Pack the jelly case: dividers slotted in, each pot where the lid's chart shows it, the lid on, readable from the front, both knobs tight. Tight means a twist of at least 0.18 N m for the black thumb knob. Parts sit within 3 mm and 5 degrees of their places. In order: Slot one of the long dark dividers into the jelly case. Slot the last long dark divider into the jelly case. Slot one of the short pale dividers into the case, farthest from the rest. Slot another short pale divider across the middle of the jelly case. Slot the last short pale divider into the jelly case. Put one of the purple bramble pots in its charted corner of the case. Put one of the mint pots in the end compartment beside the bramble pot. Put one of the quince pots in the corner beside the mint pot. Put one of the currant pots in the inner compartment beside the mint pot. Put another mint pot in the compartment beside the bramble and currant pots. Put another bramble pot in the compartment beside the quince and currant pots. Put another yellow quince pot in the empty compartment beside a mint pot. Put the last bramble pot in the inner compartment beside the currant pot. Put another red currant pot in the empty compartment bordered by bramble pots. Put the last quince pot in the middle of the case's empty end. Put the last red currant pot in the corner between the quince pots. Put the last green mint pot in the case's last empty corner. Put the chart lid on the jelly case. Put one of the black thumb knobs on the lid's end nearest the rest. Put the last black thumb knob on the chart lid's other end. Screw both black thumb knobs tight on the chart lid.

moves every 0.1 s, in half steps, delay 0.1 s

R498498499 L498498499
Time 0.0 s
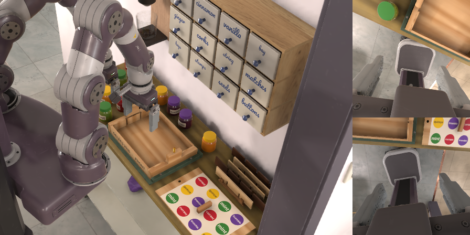C544 R487760516501600500577500437094e466646481 L451783571499600499577500436094e423665551

R499500498
R499504498
R498510499e500512500 Le495504496
R498514499e499518498 L499498498e490506493
R499518498e499522498 L499496498e488508490
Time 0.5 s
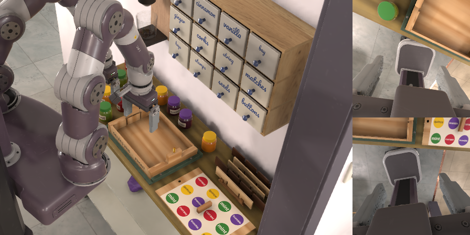C544 R487761516500600500577500437094e466647481 L451783571499600499577500436094e423666550

R499522498e500524500 Le488508490
R498526499e500530500 Le486512490
R498530499e498532499 Le484514489
R499534498e500536500 Le483516487
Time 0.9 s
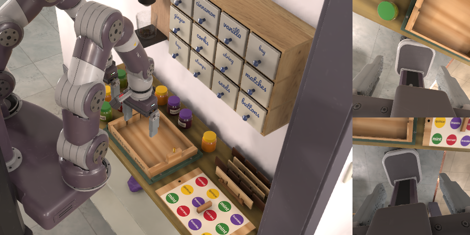C544 R487768516500600500577500437094e466654481 L451783571499600499577500436094e419668548

R499536498e500538500 Le481518486
R498538499e500540500 Le481518486
R498540499e501540502 Le481520486
R498542499e503540503 Le481520486
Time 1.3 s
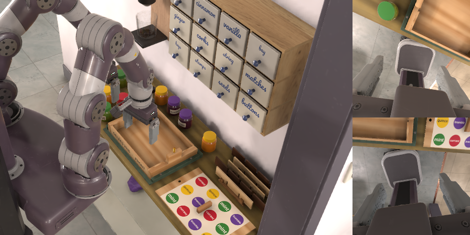C544 R487775516500600500577500437094e466661481 L451783571499600500577500436094e416671545

R499542498e503540503 Le483522487
R499540498e501540502 Le483522487
R499538498e501538502 Le483522487
R498536499e500536500 Le483522487
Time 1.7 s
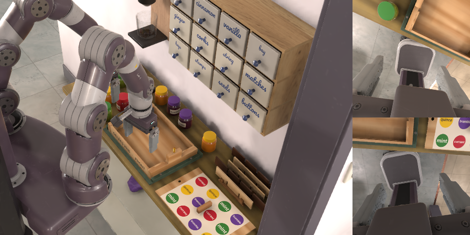C544 R487785516500600500577500437094e466670482 L451783571499600499577500436094e412676542

R498536499e500536500 Le484524489
R500534500e500536500 Le484524489
R501532498e499534498 Le484524489
R499528498e497534495 Le486524490
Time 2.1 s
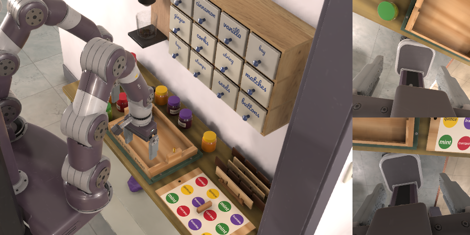C544 R487793516500600500577500437094e466678483 L451783571499600499577500436094e408681540

R498524499e494530492 Le486526490
R498518499e496526493 L499500498e488522492
R497514497e497518497 Le493516494
R499510498e500512500 L498500499e497508497
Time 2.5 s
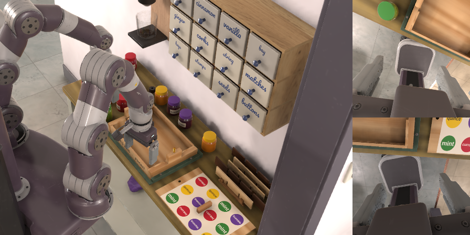C544 R487798516500600500577500437094e466684481 L451783571499600499577500436094e405686538

R500506500 Le498506499
hold
hold
hold
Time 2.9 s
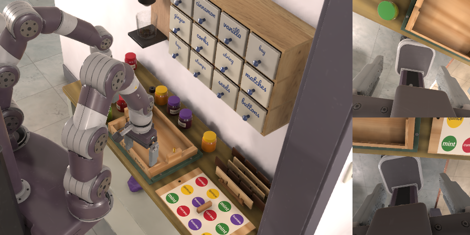C544 R487800516500600500577500437094e465686481 L451783571499600499577500436094e404688537

hold
R498500499502502501500
R502500507506514502500
R509502521512536501500
R518504538520560503500
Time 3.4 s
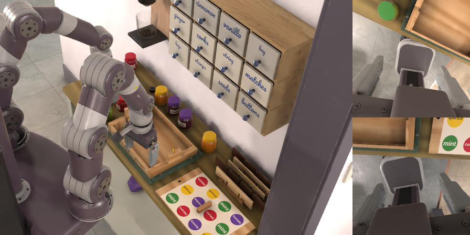C544 R487800517500600502575501433094e466686481 L451783571499600499577500436094e405688537

R533502553527584506500
R556500559533610507500
R583496559541630509500e521518500 Le500498500
R611492548547648511500e522524496 Le500496500
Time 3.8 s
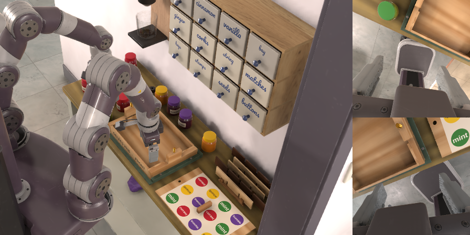C544 R495801528503598520522519404094e469688483 L451783571499600499577500436094e404688537

R635488523550664514500e524526494 Le502496501
R652488491554674515500
R659492451557680512500
R650498409557684510500
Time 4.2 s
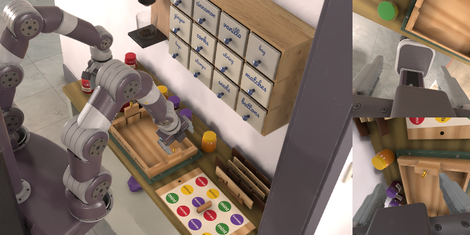C544 R523800533530588536422544456094e475693482 L451783571499600499577500436094e405687537

R628504376556680507500
R597512355553674503500
R560520346546662498500
R527522354538646496500e516530488 Le500498500
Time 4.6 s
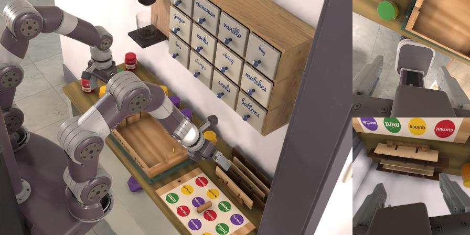C544 R550802508558581509448529580094e481700479 L451783571499600499577500436094e405687537

R501524371533630495500e512528487 Le502496501
R482522393524608494500
R477518419516584494500
R480514447509558496500
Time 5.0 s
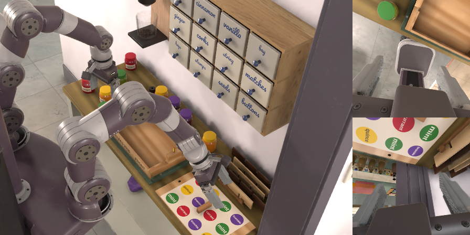C544 R552808478550582471546503589094e485706476 L451783571499600499577500436094e405687538

R487506473504532499500
R492500492
R497498497
hold
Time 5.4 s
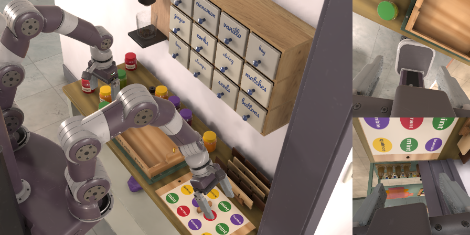C544 R550809473544582464564499577094e486706476 L451783571499600499577500436094e405687538

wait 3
R496498499
R496496499
hold
hold
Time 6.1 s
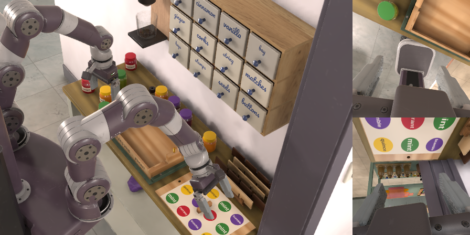C544 R550809473544582464564500577094e486706476 L451783571499600499577500436094e405687538

hold
B504504494
B512514482
B521526467
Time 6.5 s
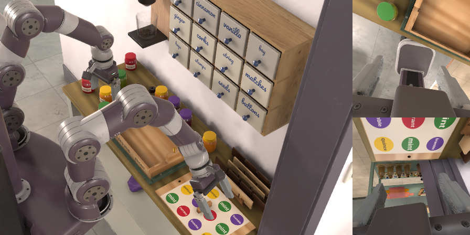C544 R549809472543582464565499576094e485706476 L452783571499600500576501435094e405687538

B530535455
B535540448
B536540447
B532536452
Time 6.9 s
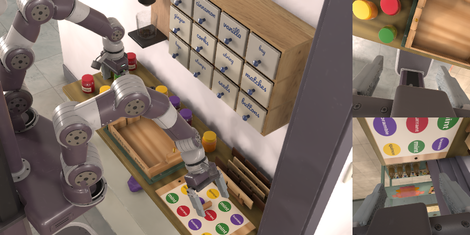C544 R544809474538582458574500567094e482706484 L461783586499600499567500425094e410687556

B525529462
B515518476
hold
hold
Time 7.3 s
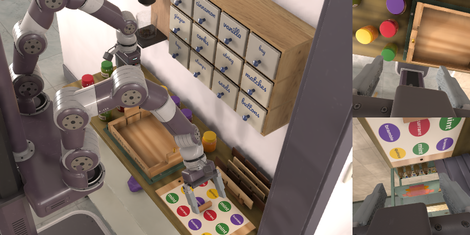C544 R541809475534582454581500559094e479706492 L470783594499600499559500419094e417687572

hold
hold
hold
hold
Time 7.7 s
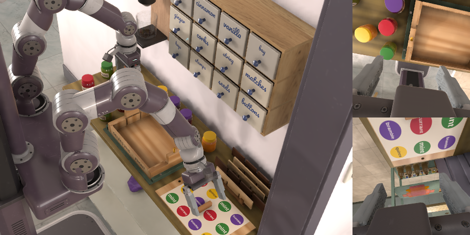C544 R541809473534582454581500559094e480706492 L470783593499600500559500419094e417687572

hold
hold
hold
L498504499
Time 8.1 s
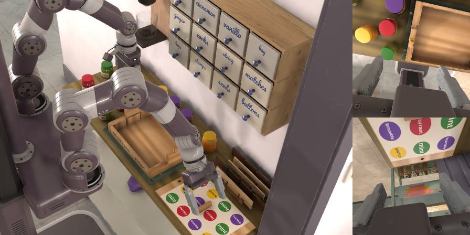C544 R541809474534582454581500559094e480706492 L469783593499600500559500419094e417687572

R498496501e494504498 L498512501e500514500
Re488508497 L498520501e498524499
R498496499e487510496 L498524499e498528499
Re485512496 L498528499e500532500
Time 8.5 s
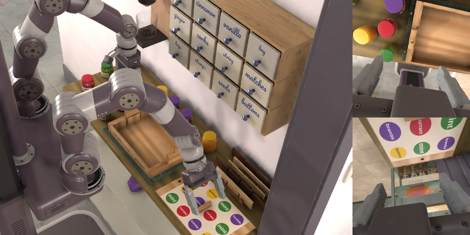C544 R541809474534582454581500559094e478707492 L469787593499600500559500419094e417689572

Re483516495 L498534499e500536500
Re482518497 L498536499e500538500
Re482518497 L498538499e500538500
Re482518497 L498536499e500538500
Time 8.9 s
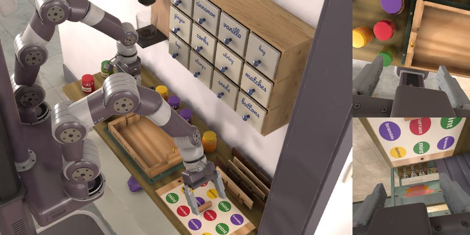C544 R541809474534582454581500559094e475710491 L470795593499600500559500419094e417697572

Re483520495 L498534499e500536500
R498498499e485520496 L498530499e498534499
Re488516497 L496526499e498528499
R498500499e492512498 L496518499e498520499
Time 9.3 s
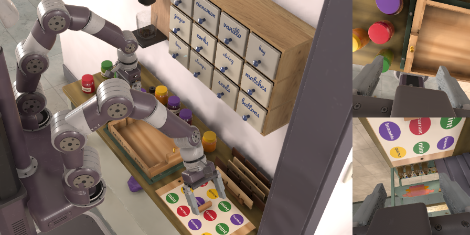C544 R541809474534582454581500559094e471714490 L470802593499600500559500419094e417705572

Re496508499 L498510499e500512500
hold
hold
R499500502500500500460 L495500503500500500471
